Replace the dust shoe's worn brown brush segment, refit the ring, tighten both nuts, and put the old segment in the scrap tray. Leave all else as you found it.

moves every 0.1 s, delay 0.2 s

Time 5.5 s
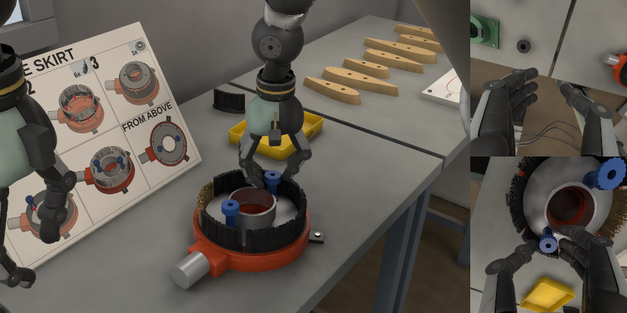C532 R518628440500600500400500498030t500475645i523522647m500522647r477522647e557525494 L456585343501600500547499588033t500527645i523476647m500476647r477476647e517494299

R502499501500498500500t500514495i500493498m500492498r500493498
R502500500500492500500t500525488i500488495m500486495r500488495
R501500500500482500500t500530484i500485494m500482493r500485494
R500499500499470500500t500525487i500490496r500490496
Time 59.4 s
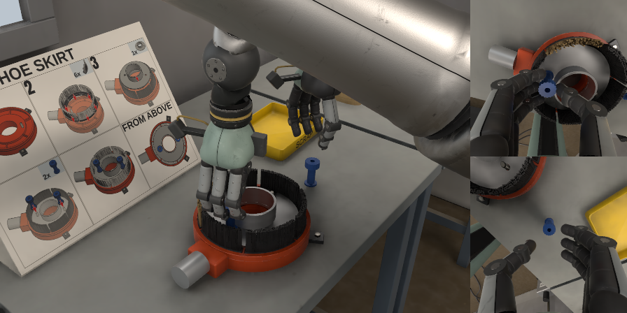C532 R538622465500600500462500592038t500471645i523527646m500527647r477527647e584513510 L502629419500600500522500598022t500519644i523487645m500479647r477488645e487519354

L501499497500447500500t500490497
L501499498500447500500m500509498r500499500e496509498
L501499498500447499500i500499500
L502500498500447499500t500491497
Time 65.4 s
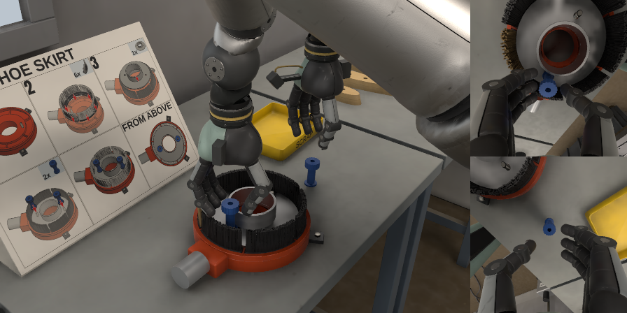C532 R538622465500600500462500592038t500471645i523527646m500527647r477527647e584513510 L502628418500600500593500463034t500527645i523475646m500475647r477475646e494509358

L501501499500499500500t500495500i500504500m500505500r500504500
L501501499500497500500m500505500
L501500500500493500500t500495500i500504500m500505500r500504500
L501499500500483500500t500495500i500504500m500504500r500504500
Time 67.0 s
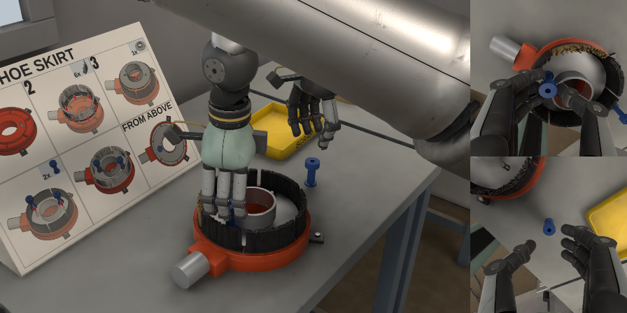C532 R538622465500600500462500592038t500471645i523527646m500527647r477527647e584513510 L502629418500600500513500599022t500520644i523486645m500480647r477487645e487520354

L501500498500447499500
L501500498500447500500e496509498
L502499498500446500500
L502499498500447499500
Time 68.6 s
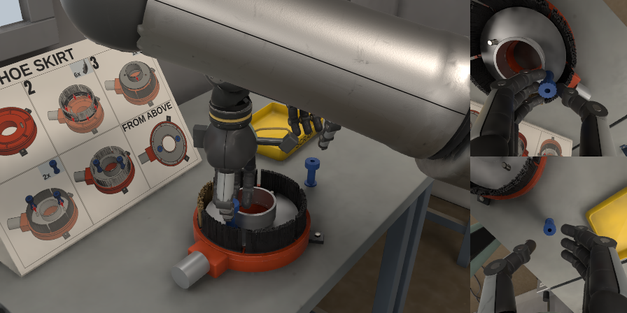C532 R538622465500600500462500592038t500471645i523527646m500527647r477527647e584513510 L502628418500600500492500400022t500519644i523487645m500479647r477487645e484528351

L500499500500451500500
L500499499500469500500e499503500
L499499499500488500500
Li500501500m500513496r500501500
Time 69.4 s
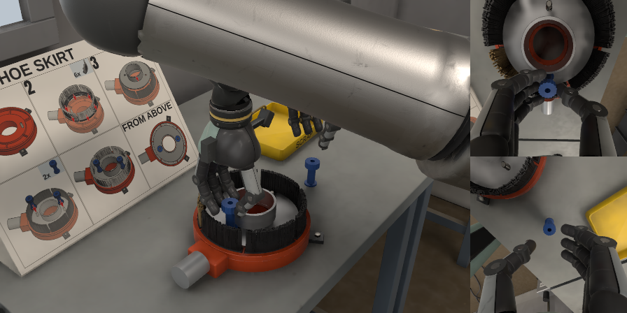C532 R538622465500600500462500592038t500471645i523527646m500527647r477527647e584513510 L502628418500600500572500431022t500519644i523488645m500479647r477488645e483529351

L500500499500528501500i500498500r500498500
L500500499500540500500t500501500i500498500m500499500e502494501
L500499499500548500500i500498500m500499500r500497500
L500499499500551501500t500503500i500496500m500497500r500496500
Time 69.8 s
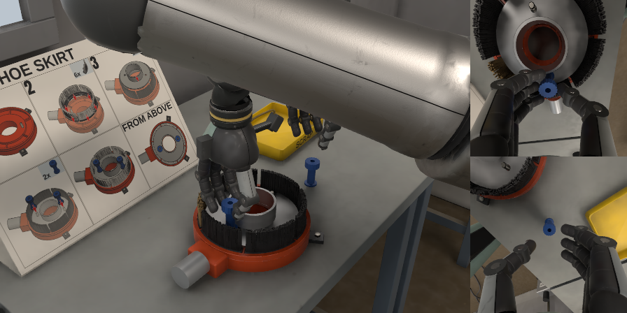C532 R538622465500600500462500592038t500471645i523527646m500527647r477527647e584513510 L502629418500600500549500413025t500521645i523486645m500478647r477487645e484528352

L501499500500552501500t500506500i500493501m500495500r500492501e503491502
L501499500500552501500i500492501m500497499r500492501
L501499500500551500500t500503500i500493501m500499499r500493501e504490503
L501500499500552500500i500495501
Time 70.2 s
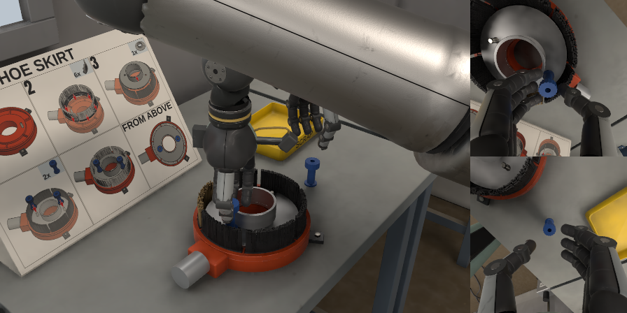C532 R538622465500600500462500592038t500471645i523527646m500527647r477527647e584513510 L502628418500600501475501403032t500525645i523481645m500475647r477481645e485525352

L501499499500552501500r500497501
L502499499500551501500e505491504
L501499499500552501500
R501499499 L501499500500552501500
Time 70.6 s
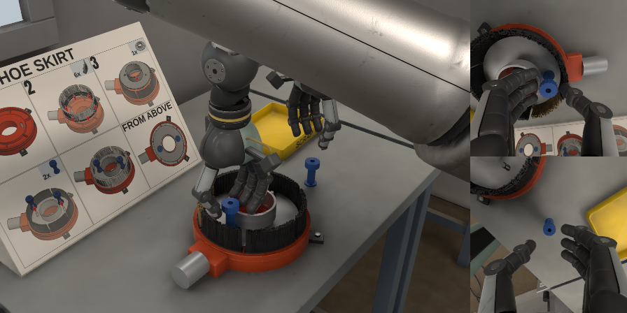C532 R538622465500600500462500592038t500471645i523527646m500527647r477527647e584513510 L502629418500600501414500449034t500527645i523476646m500475646r477476646e487521353

L501499499500552500500e506489505
L501499499500552500500
L501499499500552501500
L501500499500551501500
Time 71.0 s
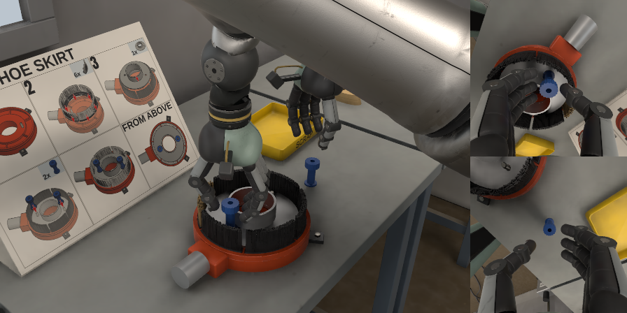C532 R538622465500600500462500592038t500471645i523527646m500527647r477527647e584513510 L502628418501600500403501523034t500527645i523475646m500475646r477475647e489516355

L500499500500552501500e507491506
L500499500500552501500
L501499499500551501500e500500501
L501499499500551500500
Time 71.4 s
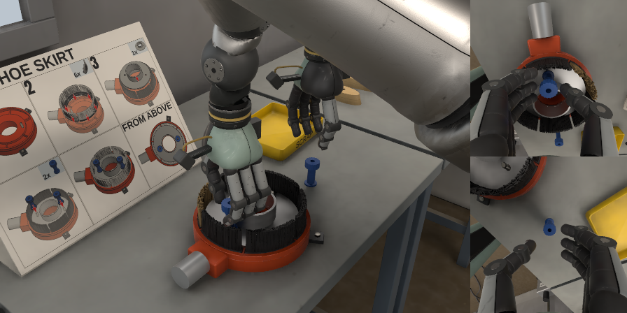C532 R538622465500600500462500592038t500471645i523527646m500527647r477527647e584513510 L502629418500600500456500590034t500527645i523475646m500475646r477475647e493511357

L501500499500552500500
L500499499500552501500e499502500
L501499499500552501500
L501500499500551501500e498503500
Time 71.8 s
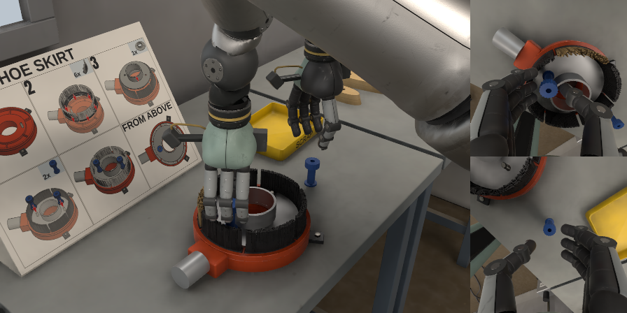C532 R538622465500600500462500592038t500471645i523527646m500527647r477527647e584513510 L502629418500600500522500598034t500527645i523475646m500475646r477475647e493511357

L501499499500552501500e498503500
L501499499500552500500
L501499499500551500500e501499501
L501499499500551501500e499502501
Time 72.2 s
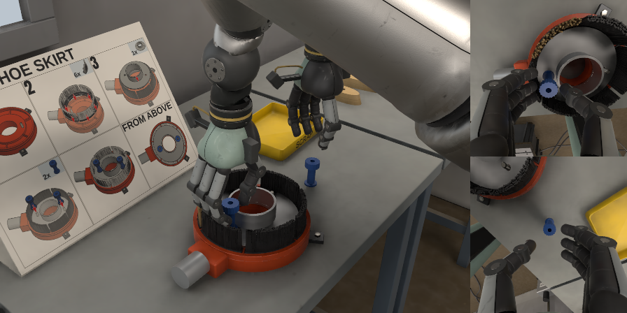C532 R538622465500600500462500592038t500471645i523527646m500527647r477527647e584513510 L502629418500600500584500554034t500527645i523475646m500475646r477475647e492512357

L501499499500552501500
L500500500500548501500
L500500500500530500500
L501499499
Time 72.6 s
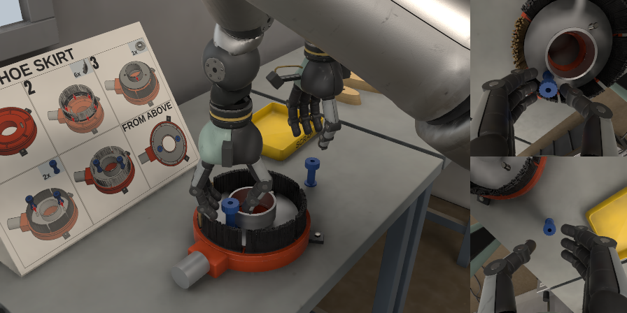C532 R538622465500600500462500592038t500471645i523527646m500527647r477527647e584513510 L502628418500600500598500481034t500527645i523475646m500475646r477475647e493511357

hold
hold
Lt500499500i500501500m500501500r500502500
L501500500500499500500t500495500i500504500m500505500r500505500
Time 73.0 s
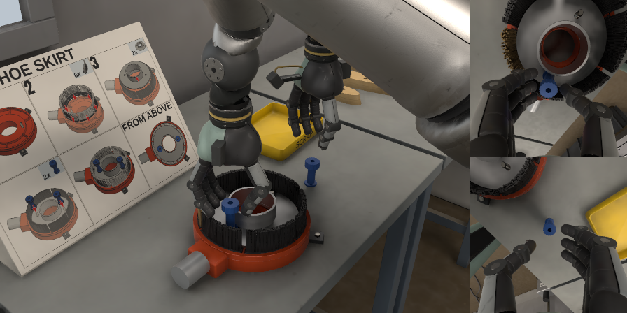C532 R538622465500600500462500592038t500471645i523527646m500527647r477527647e584513510 L502628418500600500593500464034t500527645i523475646m500475646r477475647e493510358

L501500500500497500500r500505500
L501500499500493500500t500495500i500504500m500505500r500505500
L500500499500483500500t500495500i500504500m500505500r500504500
L501500499500471500500t500498500i500501500m500501500r500501500
L501499499500459500500t500493498i500502500m500503499r500503499e496507498
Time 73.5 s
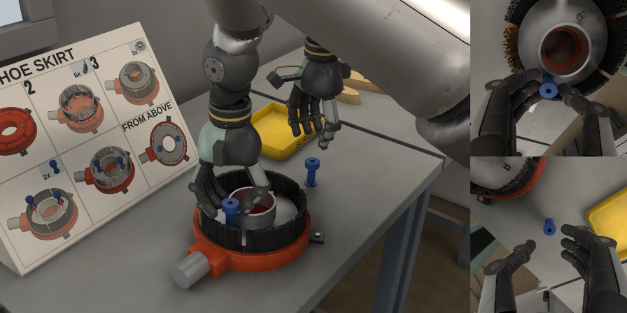C532 R538622465500600500462500592038t500471645i523527646m500527647r477527647e584513510 L502629418500600500595500469026t500523645i523479646m500479647r477480647e493510358

L500499499500452500500t500489496i500504499m500506498r500505498
L500500499500448500500t500488496
L500500499500447500500t500487496i500505499m500509498r500505499
L500499499500446500500t500488496e494509497
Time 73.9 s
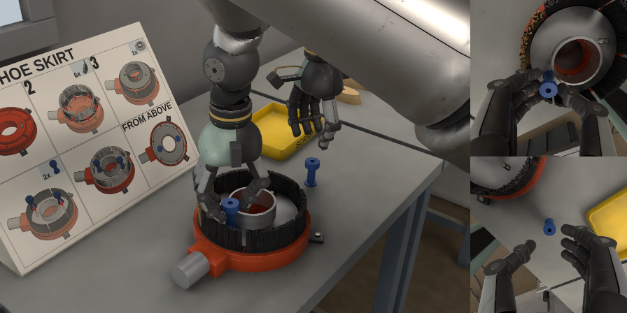C532 R538622465500600500462500592038t500471645i523527646m500527647r477527647e584513510 L502629418500600500597500525024t500521645i523482646m500479647r477483646e491513356

L499499498500447500500i500503499m500510497
L499499498500447500500
L500500497500447500500t500490497e495509497
L500500497500447500500t500491497i500499500m500509497
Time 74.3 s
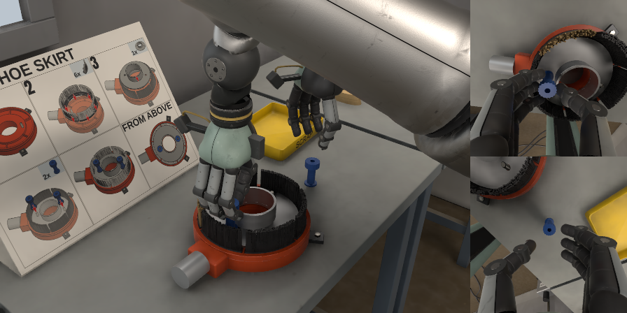C532 R538622465500600500462500592038t500471645i523527646m500527647r477527647e584513510 L502629418500600500550500587022t500519644i523486645m500479647r477488645e489518355

L500499497500446499500m500509498r500499500
L500499498500447499500t500492497m500508498
L501500498500448500500e496509498
L501500498500446500500
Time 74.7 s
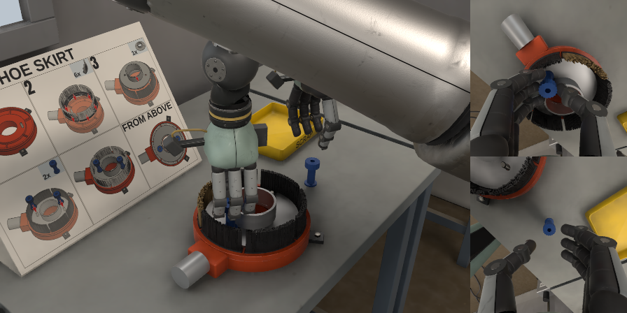C532 R538622465500600500462500592038t500471645i523527646m500527647r477527647e584513510 L502629418500600500472500596023t500520645i523486645m500479647r477488645e486522353

L501499498500446500500
L501500498500447499500e496509497
L501500498500447499500t500491497m500509497
L502499498500447500500
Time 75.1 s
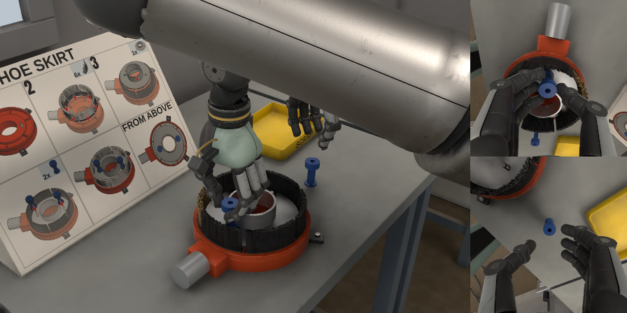C532 R538622465500600500462500592038t500471645i523527646m500527647r477527647e584513510 L502628418500600500412500548023t500520645i523486645m500479647r477487645e484526352

L502499498500446500500t500490497i500501500m500510497r500501500e499502499
L502500499500446499500e501497501
L502499499500447499500
L502499499500447500500e498505500
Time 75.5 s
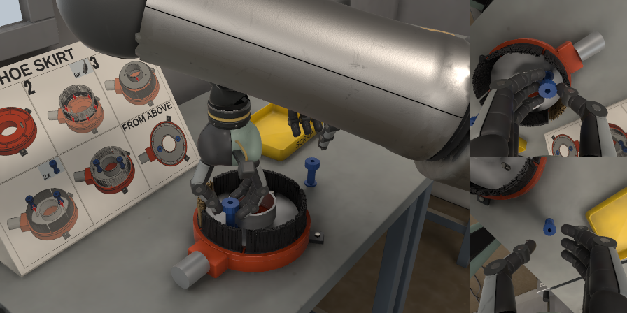C532 R538622465500600500462500592038t500471645i523527646m500527647r477527647e584513510 L502628418500600500404500471022t500519645i523486645m500479647r477487645e483529351

L501500500500447500500t500492497e501497502
L501499500500447500500t500493498i500499501m500508498r500499500e501496501
L501499500500447500500t500494498
L501500500500446499500t500495498i500498500m500507498e499504501
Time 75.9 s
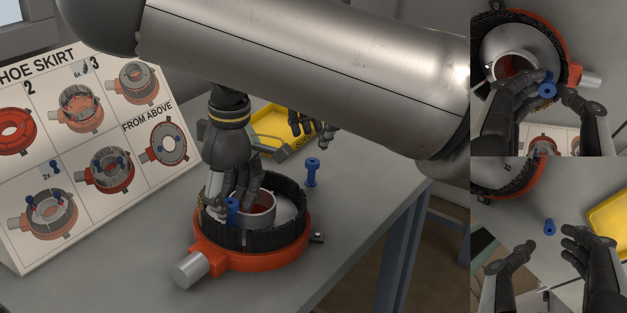C532 R538622465500600500462500592038t500471645i523527646m500527647r477527647e584513510 L502629418500600500454500411022t500519645i523487645m500479647r477488645e484528351

L501500500501447499500i500498500r500498500e502495501
L500499500501447500500t500496499r500498501
L500499500500451500500t500493498i500500501m500508498r500500501e499505502
L500500499500469500500t500489496i500503499m500510497r500502499
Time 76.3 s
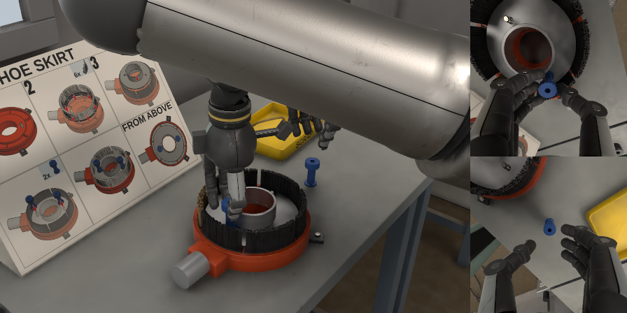C532 R538622465500600500462500592038t500471645i523527646m500527647r477527647e584513510 L502628418500600501541501409023t500520645i523485645m500479647r477487645e484528351

L500500499500488500500t500488496r500503499
Lt500489496i500502499
Lt500491497
L500499500500502500500t500493498m500507498
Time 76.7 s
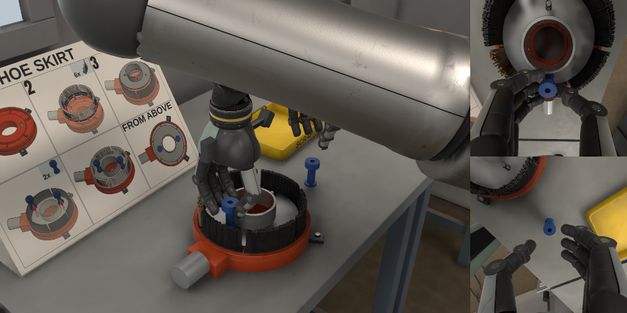C532 R538622465500600500462500592038t500471645i523527646m500527647r477527647e584513510 L502628418500600501572500431022t500519645i523486645m500479647r477488645e483529351

L500499500500506500500t500498499m500503499
L500499499500513501500t500501500m500499500r500499500
L500499499500527501500i500499500r500498500
L500500499500541500500i500498500m500499500e502493501
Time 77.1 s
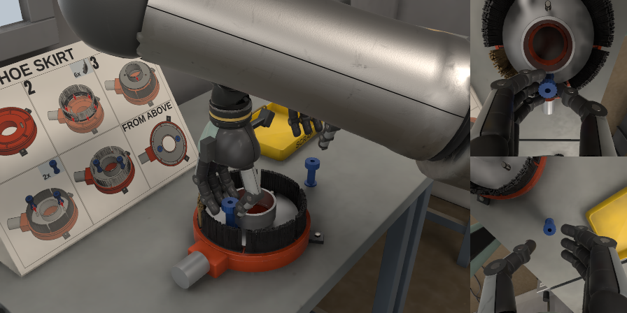C532 R538622465500600500462500592038t500471645i523527646m500527647r477527647e584513510 L502628418500600500570500428023t500520645i523487645m500479647r477489645e483529351

L500500500500550500500t500501500m500499500r500498500
L501499500500552501500t500503500i500496500m500497500r500496500
L501499500500553501500t500506500i500493501m500495500r500491501e503491501
L501499499500553500500t500506500i500492502m500497500r500490502
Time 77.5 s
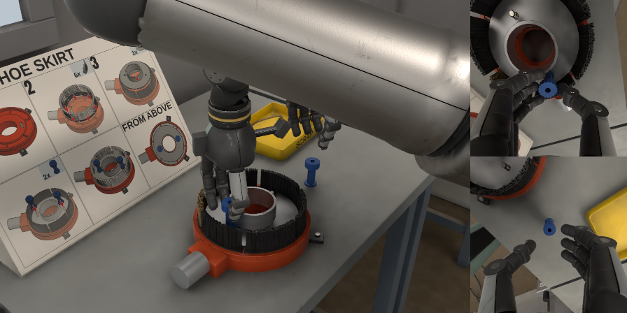C532 R538622465500600500462500592038t500471645i523527646m500527647r477527647e584512510 L502628418500600500522500402026t500521645i523485645m500477647r477487645e484526352

L501499499500553500500t500504500i500493502m500499500e505490504
L501499499500554500500t500501500r500495501
L501499499500554501500i500497500
L501499500500553501500m500501500e504492504
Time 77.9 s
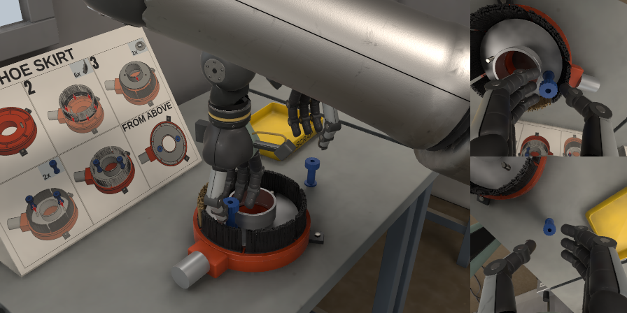C532 R538622465500600500462500592038t500471645i523527646m500527647r477527647e584513510 L502628418500600500437501422035t500527645i523477646m500474647r477477646e486521353

L500499499500553501500i500499500
L501499500500554500500e506489505
L501500499500554500500
L501499500500553501500
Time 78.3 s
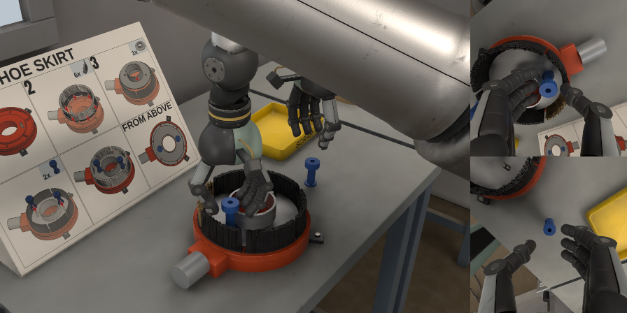C532 R538622465500600500462500592038t500471645i523527646m500527647r477527647e584513510 L502628418500600500400500491035t500527645i523475646m500475647r477475646e489517354

L501499499500554501500e506490505
L501499499500553500500
L501499499500554500500e507490506
L501499499500553501500e503496503
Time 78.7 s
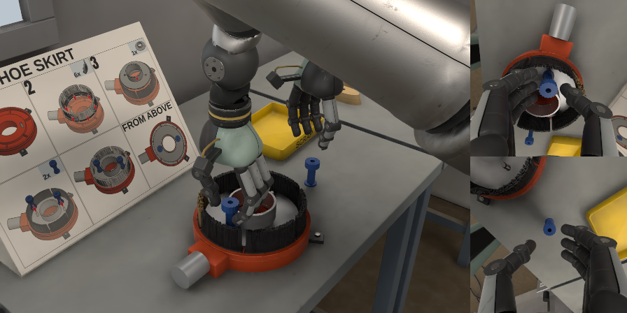C532 R538622465500600500462500592038t500471645i523527646m500527647r477527647e584513510 L502628418500600500418500558034t500527645i523475647m500475647r477475646e491514356

L501499499501553501500
L501500499500553500500
L500499499500554501500e498503500
L501499500500554501500
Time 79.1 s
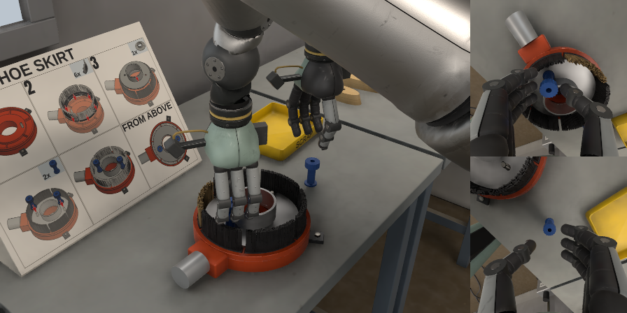C532 R538622465500600500462500592038t500471645i523527646m500527647r477527647e584513510 L502628418500600500485500599034t500527645i523475647m500475647r477475646e492511357

L501500499500554500500e500501501
L500499499500550500500e498504499
L500499499500531500500
hold
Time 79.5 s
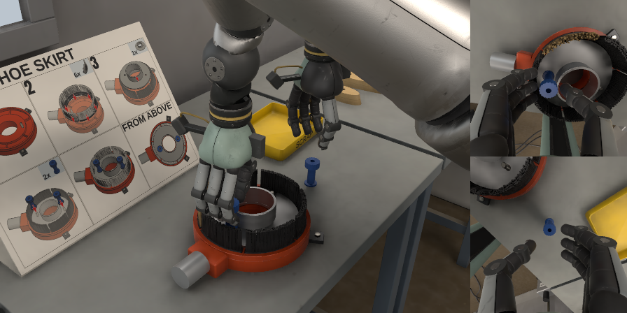C532 R538622465500600500462500592038t500471645i523527646m500527647r477527647e584513510 L502628418500600500561500579034t500527645i523475647m500475647r477475646e493511357

hold
hold
Lt500496500i500503500m500504500r500503500
L501500499500499501500t500495500i500505500m500506500r500505500
L501500499500497501500t500495500i500505500m500506500
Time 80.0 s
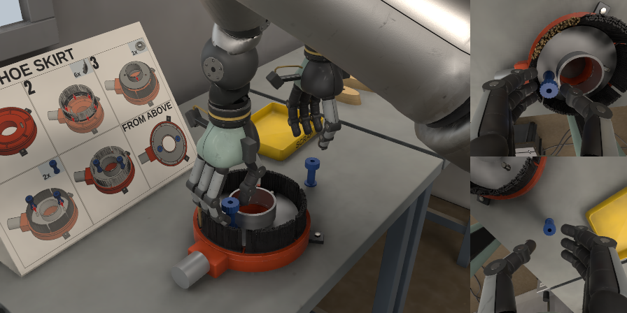C532 R538622465500600500462500592038t500471645i523527646m500527647r477527647e584513510 L502628418500600500580500560034t500527645i523475647m500475647r477475646e492512357

L502499500500493500500t500495500i500505500m500505500r500505500
L501499500500483500500t500497499i500501500m500502499r500501500
L501499499501471500500t500493498i500503499m500505498r500502499
L501500499501459500500t500489496i500504498m500508497r500504498
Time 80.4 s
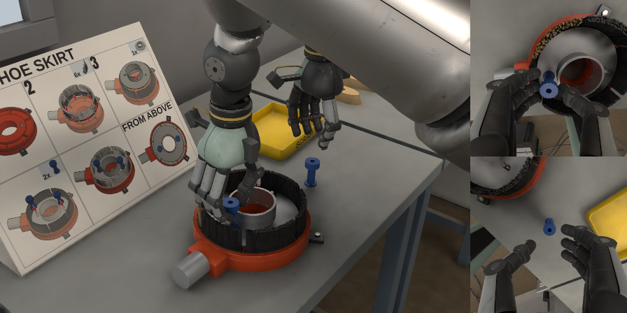C532 R538622465500600500462500592038t500471645i523527646m500527647r477527647e584513510 L502628418500600500575501566025t500522645i523481647m500479647r477481646e492512357

L501500499500450499500t500488495i500505498r500505498
L501499499500446499500t500488496i500505499m500510497r500505499
L500499498500444500500e495509498
L501499498500445500500
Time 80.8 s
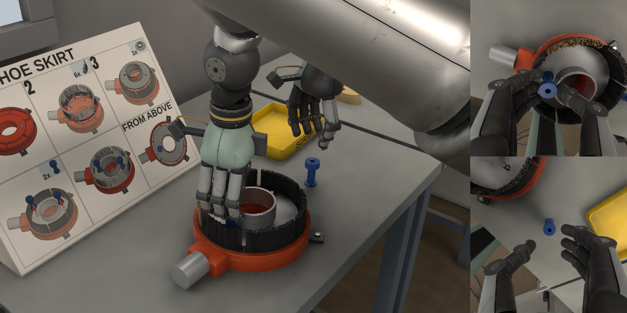C532 R538622465500600500462500592038t500471645i523527646m500527647r477527647e584513510 L502629418500600500520500598022t500520644i523485645m500479647r477485645e489517355

L501499498500445500500
L501499498500445499500m500511497
L501499498500445499500e496509498
L502499498500445500500
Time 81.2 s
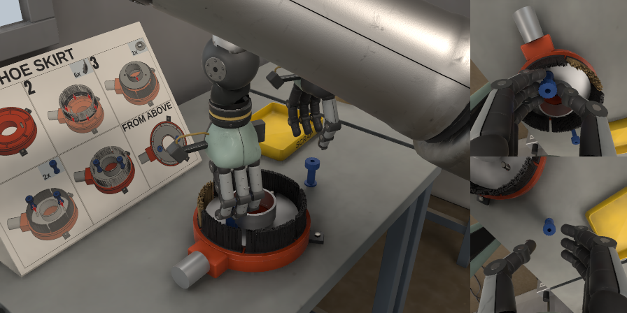C532 R538622465500600500462500592038t500471645i523527646m500527647r477527647e584513510 L502628418500600500450500586022t500519644i523487645m500479647r477487645e487520354

L502499498499446500500
L502499499500445500500
L502499499500444500500e496509498
L502499499500445499500
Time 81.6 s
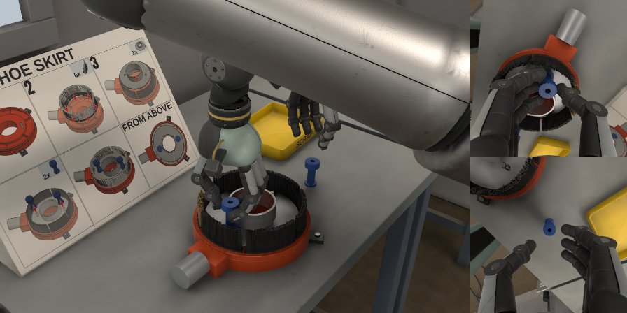C532 R538622465500600500462500592038t500471645i523527646m500527647r477527647e584513510 L502628418500600499401500511022t500519644i523487645m500479647r477487645e484526353

L502499499500445499500
L500500499500445500500t500491497m500513496r500501500e500501500
L500500500500445500500t500493498m500511497e502494502
L501499500500444500500t500494498r500500501
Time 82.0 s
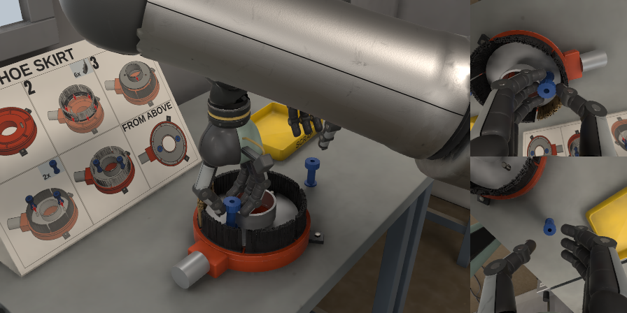C532 R538622465500600500462500592038t500471645i523527646m500527647r477527647e584513510 L502628418501600500418501443022t500518644i523487645m500478648r477487645e483529351

L501499499500445500500i500499500m500510497r500499500e499504500
L501499499500445500500t500495499r500498501e501497500
L501498499500445500500t500496499i500498501m500509497e501498501
L501498499500444500500t500497500r500498501
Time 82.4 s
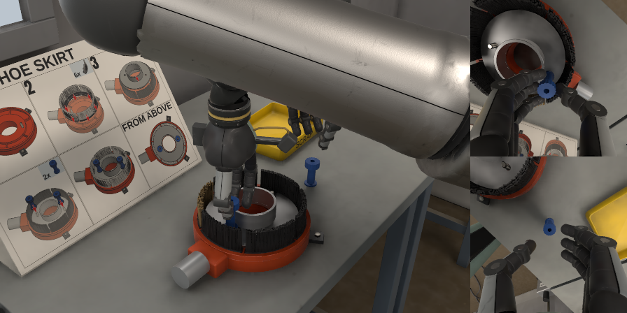C532 R538622465500600500462500592038t500471645i523527646m500527647r477527647e584513510 L502628418501600500487500401022t500518644i523487645m500478648r477487645e483529351

L501498499500449500500t500497499m500509498e497508498
L501497499500468500500i500499500m500508498
L500497499500488500500t500497499i500498500m500507498r500498500
L501495500t500498499
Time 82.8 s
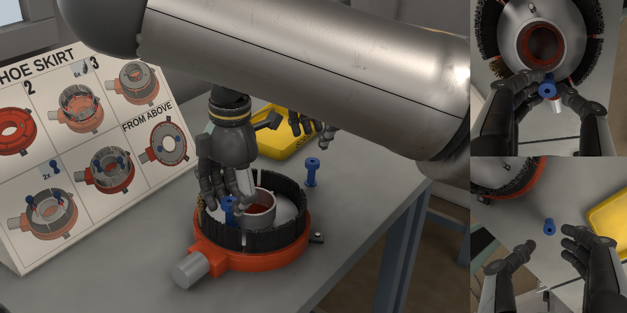C532 R538622465500600500462500592038t500471645i523527646m500527647r477527647e584513510 L502628418500600500562500421023t500520645i523485646m500479647r477485646e483529351

L501492500
L501488499t500495498i500501500m500509497r500501500
L501486499t500491497i500502499m500510497r500502499e504486498
L501490499t500488496i500504499m500511497r500504499e504487499
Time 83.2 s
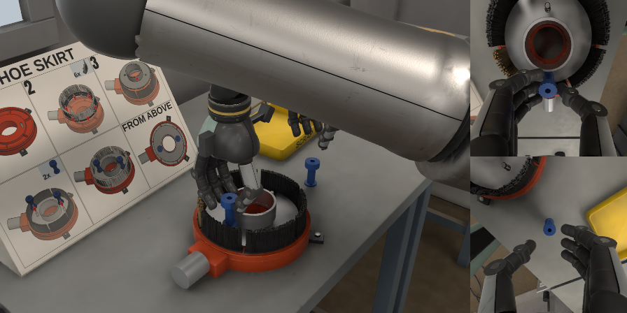C532 R538622465500600500462500592038t500471645i523527646m500527647r477527647e584513510 L502626418500600500570500429023t500521645i523484646m500479647r477484646e483529351

Lt500488496m500512496e502494500
hold
Lt500492497m500511497
L501497499t500496499i500499501m500510498r500499501
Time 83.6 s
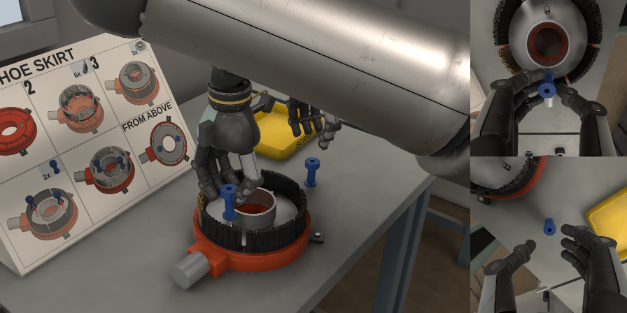C532 R538622465500600500462500592038t500471645i523527646m500527647r477527647e584513510 L502622418500600500570500428022t500518644i523487645m500479647r477487645e485525350

L500490499t500497500i500497501m500509498r500498501
L498483497t500499500r500497501
L488484492500502500500i500497501m500508498e502489486
L478488485500503500500m500507498r500497501e505484482
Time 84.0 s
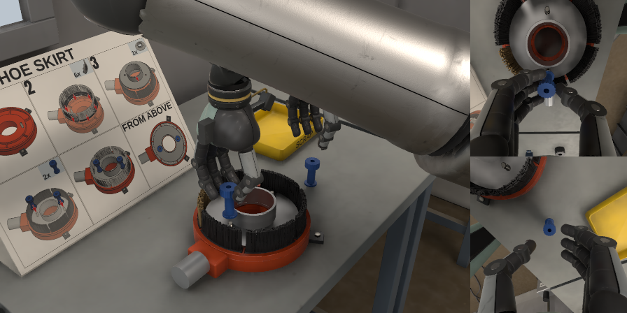C532 R538622465500600500462500592038t500471645i523527646m500527647r477527647e584513510 L502620418500600500570500428023t500519645i523487645m500478648r477487646e485523350

L466494478500503500500t500498499m500506498e503489476
L458497473500504500500i500499500e500498472
L454500471500504500500t500498499i500499500e499503472
L454500470500504501500r500499500e500503475
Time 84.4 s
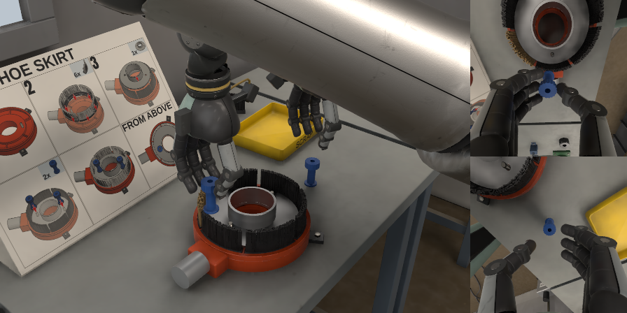C532 R538622465500600500462500592038t500471645i523527646m500527647r477527647e584513510 L492615412500600500567500426023t500520645i523484646m500479648r477484646e487518342

L455501471500505501500t500496499m500507498r500500499e500504479
L458504473500505501500t500494498i500501500m500508498r500501499e499506485
L467516478t500492497i500502499r500503499e495514491
L477528484500502501500t500491497i500503499m500509497e492521497
